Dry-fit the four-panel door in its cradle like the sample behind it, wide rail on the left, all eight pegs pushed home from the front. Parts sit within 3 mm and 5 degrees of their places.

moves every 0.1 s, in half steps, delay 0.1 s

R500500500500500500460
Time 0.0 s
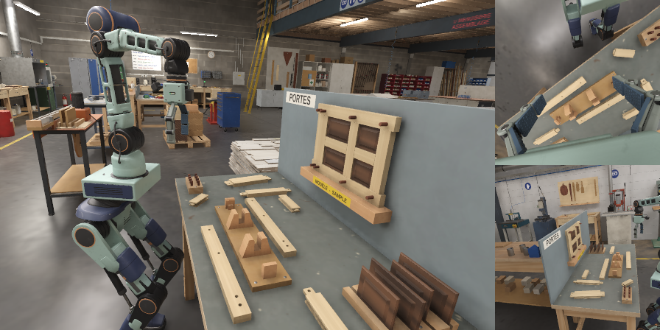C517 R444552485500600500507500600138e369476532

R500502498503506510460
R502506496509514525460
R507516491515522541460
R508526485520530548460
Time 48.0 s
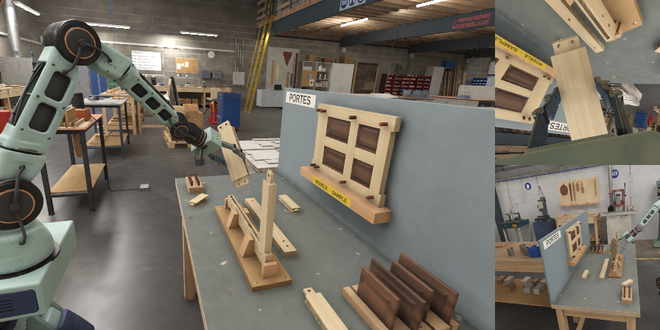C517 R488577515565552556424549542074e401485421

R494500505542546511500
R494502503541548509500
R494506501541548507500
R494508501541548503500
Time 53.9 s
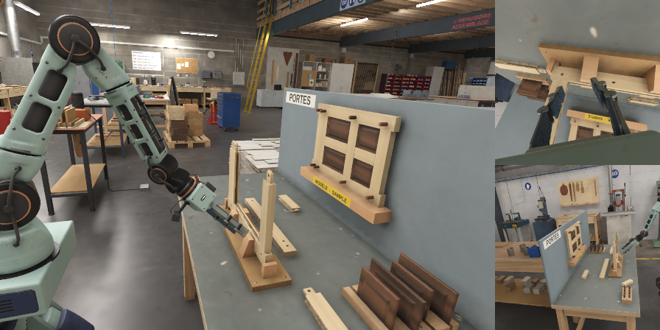C517 R498610433572569505455541579062e408485412

R550522392469484514500
R554522391468482516500
R558522393466480516500
R561520396464476518500
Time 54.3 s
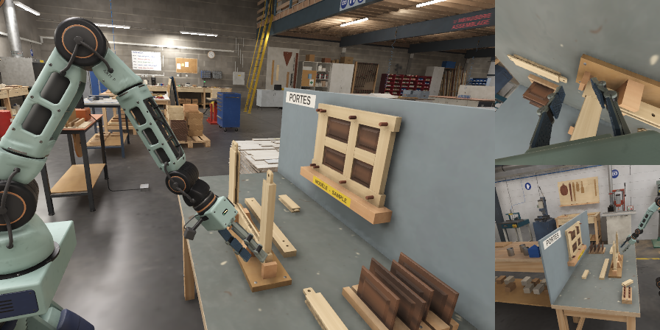C517 R511615409563577496440552560062e417488409

R565518402462474522500
R574516405461470525500
R581514414459466529500
R582510426459466533500
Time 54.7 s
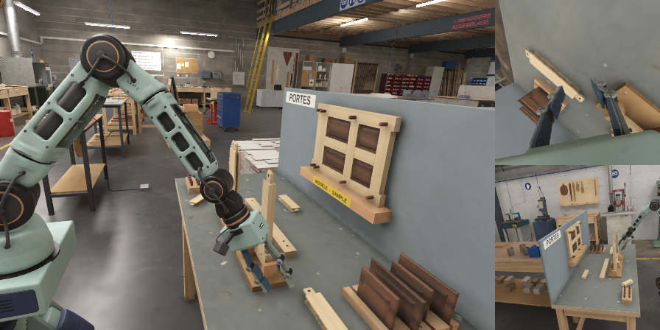C517 R527619389550585485419552528062e430497411

R584506440460464535500e573578520
R587504454460464535500
R583500468464468534500
R574498479468472534500
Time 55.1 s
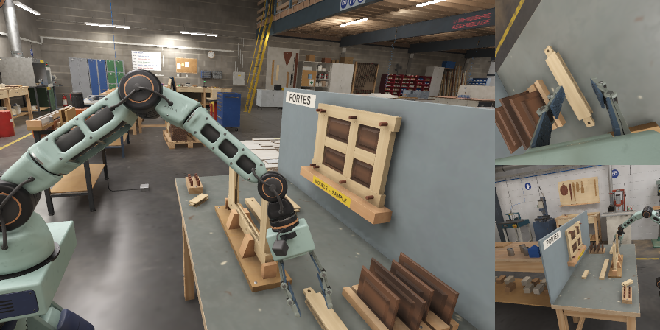C517 R545620379531590470405530491062e446516414

R565498489469476532500
R554500494473478529500
R540500497477482525500
R524498499484488516500
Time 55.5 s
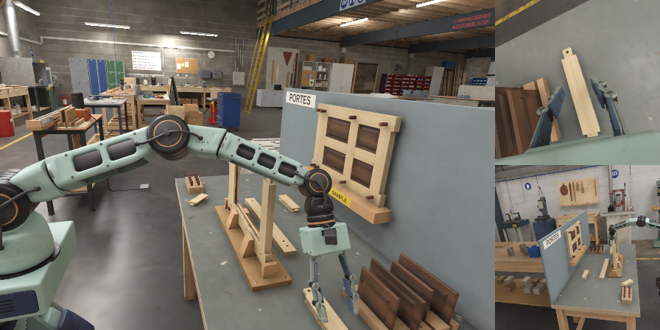C517 R557621377516588455404503472062e459541409

hold
R502498502
hold
hold
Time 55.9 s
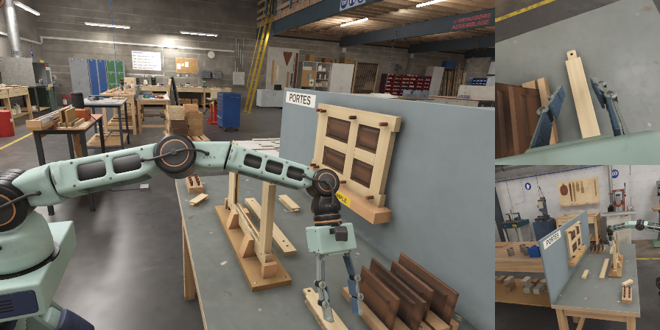C517 R558621377515587452405500470062e461545408

R500498500500500500500
R500504498
R501524494500498500500
R503542492
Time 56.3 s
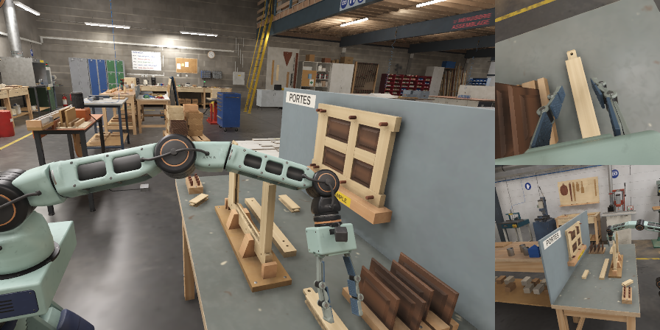C517 R558623377515587453405500469062e461545408

R503546490
R503542492
R503536494
R501532494
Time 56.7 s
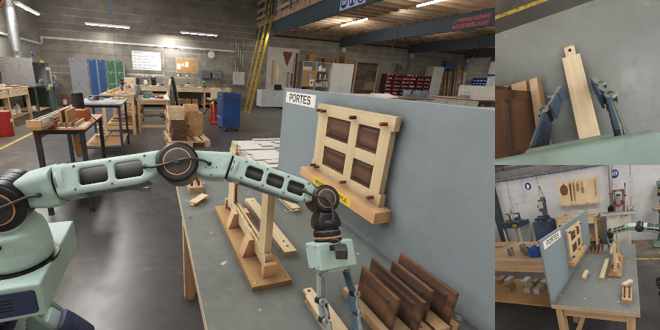C517 R558632375515587453405500469062e462551407

hold
hold
R500500502
R500502500500500500460
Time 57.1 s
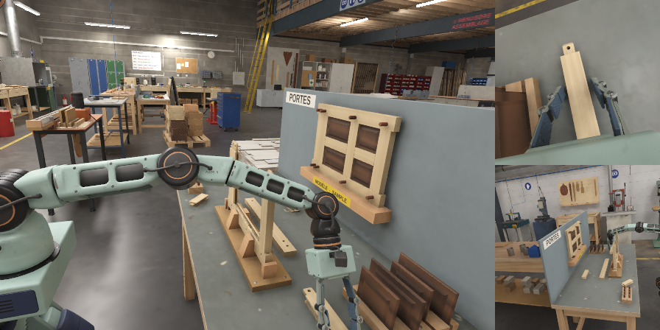C517 R558634374515587453405500469062e462552407

R500502500500500502460
R500500500500500500460
R500500500500500500460
R500498500500500500490
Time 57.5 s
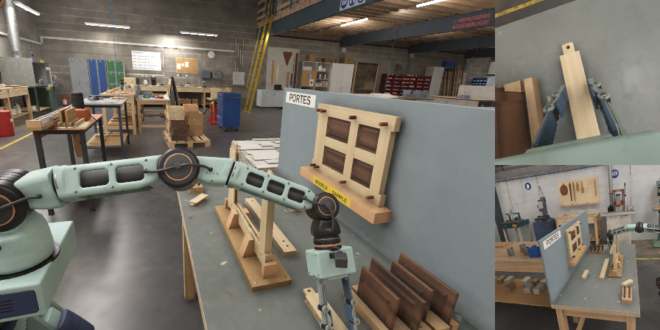C517 R558635374515587453405500469045e462552407

R500500500500500500490
R500494500500500500490
R500478500
R500466500
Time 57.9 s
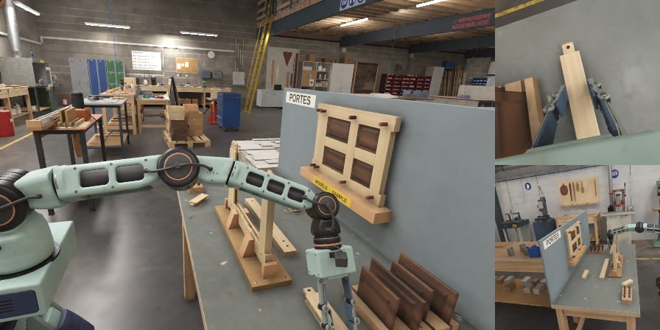C517 R559633374515587453405499469044e462551407

R500464500
R500470500
R500484500
hold
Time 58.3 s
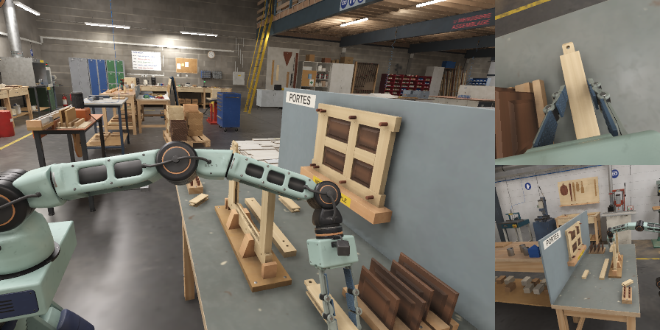C517 R559627374515587453405499469044e462548406

R500500500
hold
R500490502502502498500
R499466510507508491500
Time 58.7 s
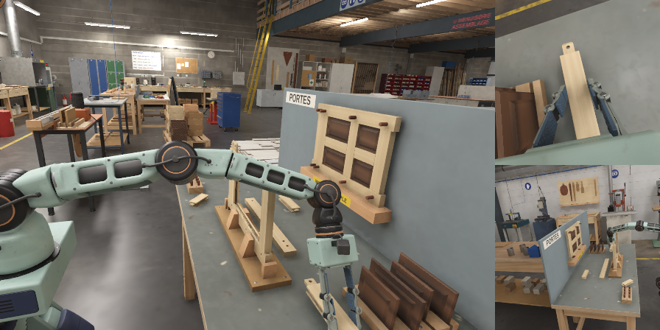C517 R559626374515587453405500470044e462548406

R497438527514516484500
R496414549522522479500
R494406567526526477500
R493406577526526477500
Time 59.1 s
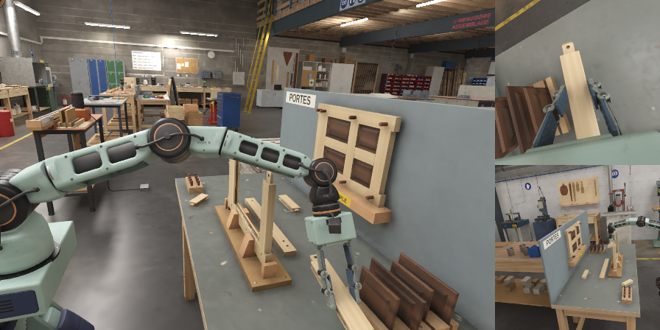C517 R558610384522590463403518486044e456531410

R491410584526526479500e461436529
R490414588526526481500
R488418592526526479500
R487422596526526479500
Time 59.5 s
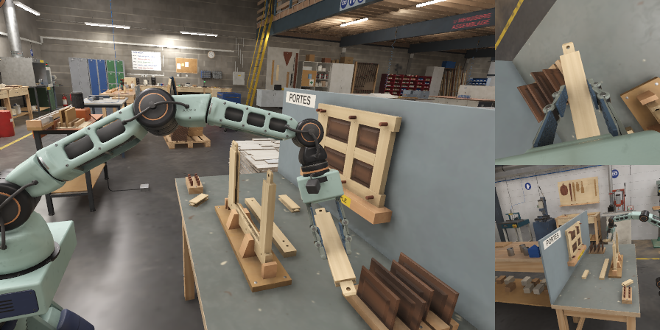C517 R556591403531592476406534510044e446517415

R485426598526526481500
R483432601528528481500
R479436601528528481500
R474436604530528480500
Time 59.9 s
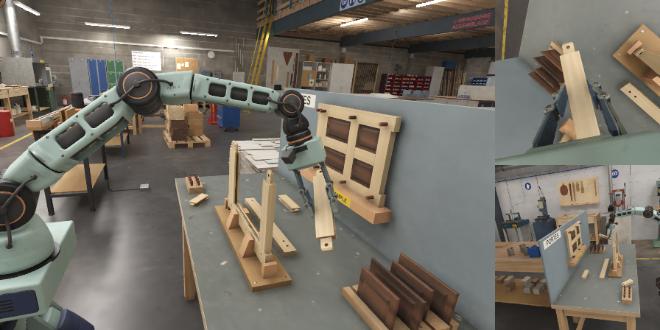C517 R551576425541591488417542537044e436507421

R472442606532528480500
R466448605532528482500e435464534
R458454605534530482500
R450462606538530480500
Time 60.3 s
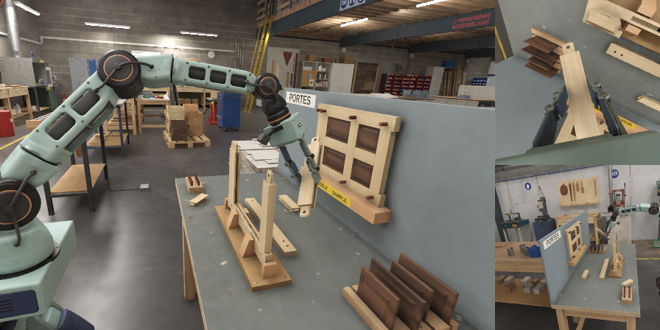C517 R543564448552586500434540564044e421499428

R439472600542530477500
R424486589546530477500
R409504571546526477500
R402524543542522477500
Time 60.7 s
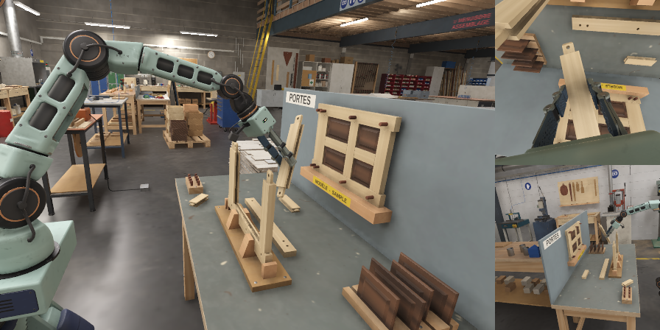C517 R527561467568572514457524587044e399489429

R398542522540518479500
R405560499534512480500
R417572481528508481500
R443568480519506486500
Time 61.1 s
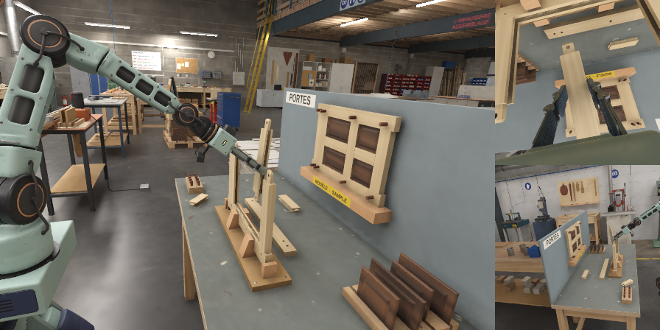C517 R506572467580555524468505595044e381484426

R470556485511504491500
R491532495
hold
hold
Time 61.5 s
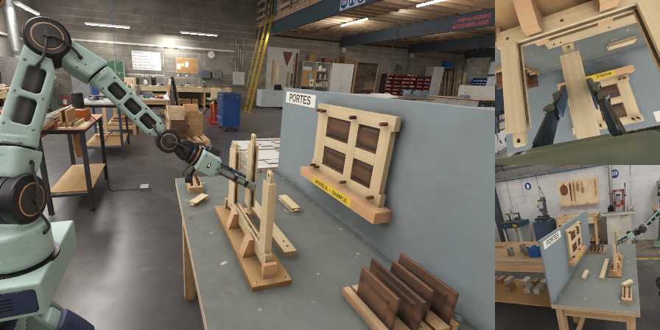C517 R502580465583550525470501595044e382485429

R500498500
R500504500
R500524500500500498500
R500540502502500496500
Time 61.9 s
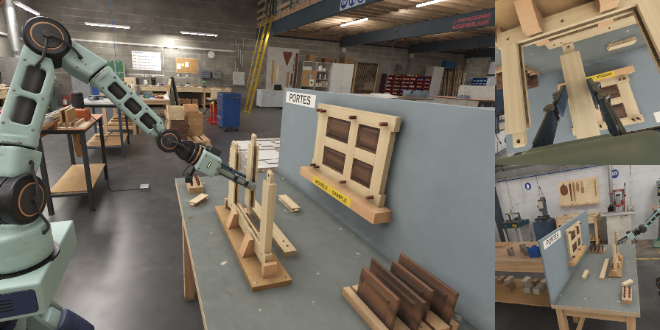C517 R502582465583550525470502595044e383486430

R502540502
R500534500500498500500
R500528500
R500522500
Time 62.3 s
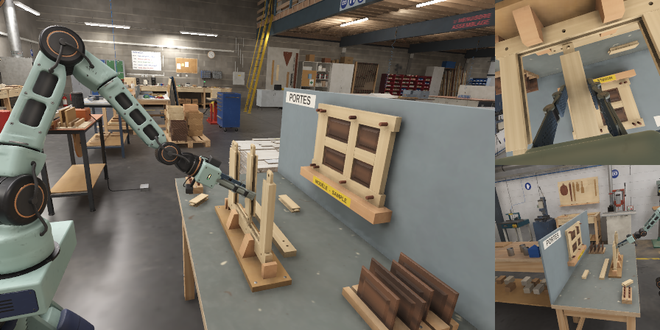C517 R503590465583549526469501595044e387489435

R500520500
R500518500
R500512500
hold
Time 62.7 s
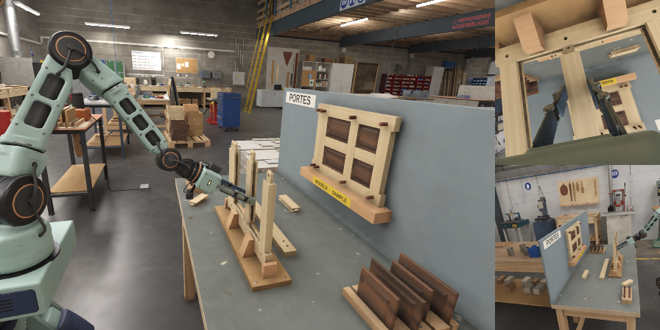C517 R503594465583549526469501595044e389491437

hold
hold
hold
hold
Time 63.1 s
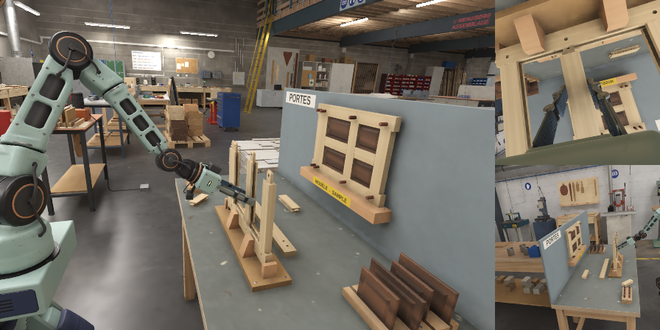C517 R503594465583549526469501595044e389491437

R500500500
R500508500500500498500
R500518500
R500522500
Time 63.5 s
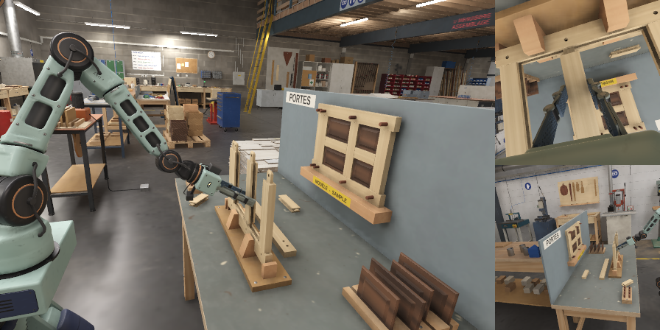C517 R503596465583548526469502595044e390492439

R500520500
R500512498
hold
hold
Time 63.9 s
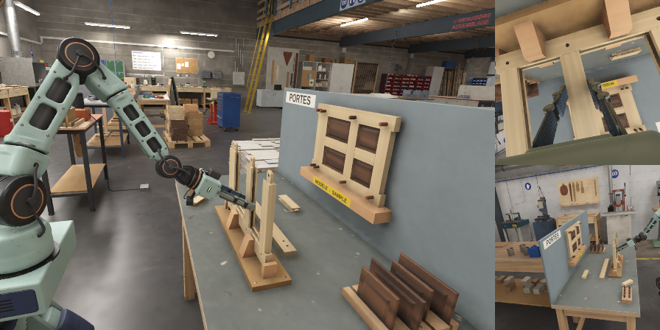C517 R503598465583548527469501595044e391494441

hold
R500502500500500502515
hold
hold
hold
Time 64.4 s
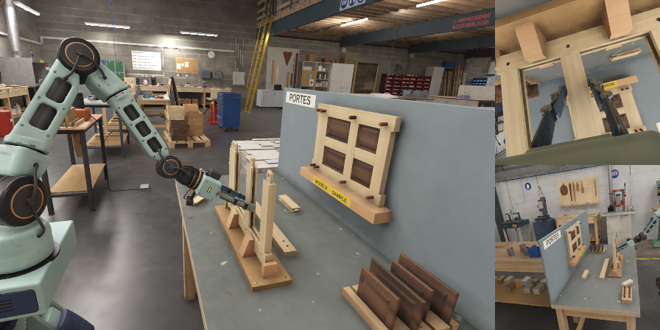C517 R503599465583549527469501595060e392494440

R496498500
R481488496
R462478488498500500465
R456474481494500503500
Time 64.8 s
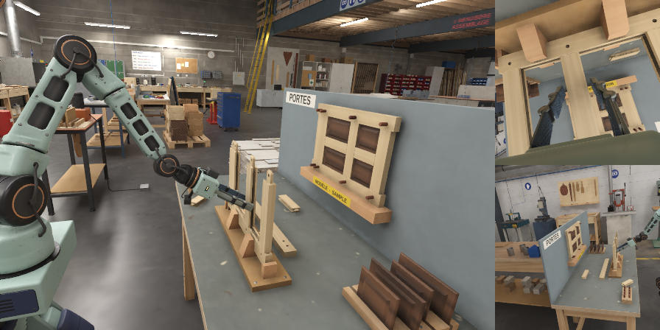C517 R499596464583549527469502595057e388491437

R459478473487500510500
R474486445474498517500
R488492415463494524500
R504496393457494525500
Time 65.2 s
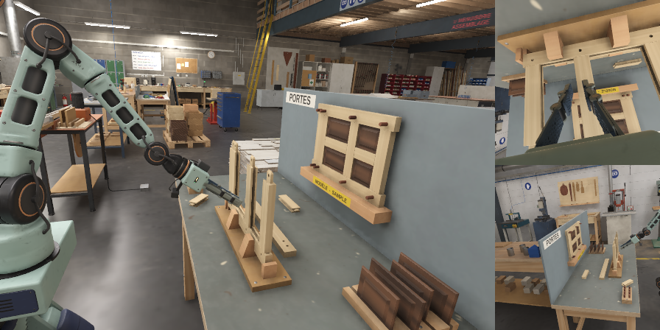C517 R493592452576562518466515593025e381484426

R515496386456492523500
R521496383458492519500
R529496382462490516500
R533496385461488514500
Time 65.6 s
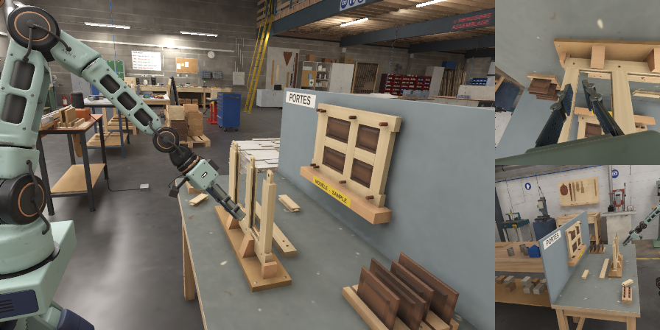C517 R497591427566575501456537582025e385481419

R541496387459486515500
R544494392461484512500
R550492394461480512500
R555492403465476512500
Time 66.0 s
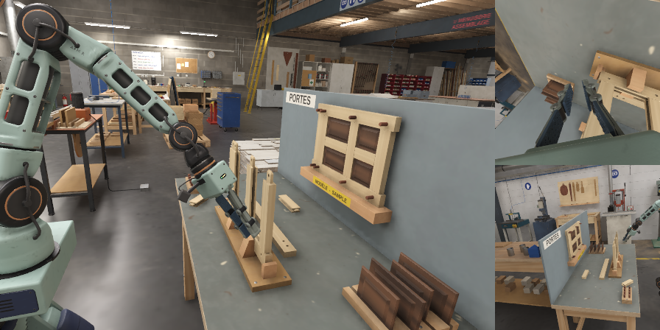C517 R507590403559580486442553561025e396481414

R559494417467474512500
R549494438475478509500
R534496462483482506500
R518496482
